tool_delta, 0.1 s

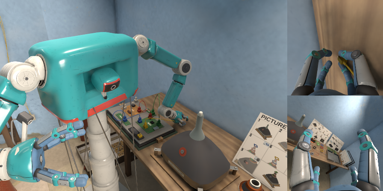R -133 299 304, 96 7 27, 27 -1 -96, 126, tips 0 -73 123, 72 0 123, 0 72 123, -72 0 123. L 278 782 1106, 69 61 39, -2 56 -83, 27, tips 0 20 123, 20 0 123, 0 -20 123, -20 0 123. Base. Camera 801, 0 47 88, 100 0 0

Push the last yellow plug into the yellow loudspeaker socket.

R500500500 L497503493500500500499t500501500i500500500m500500500r501500500 B500500500
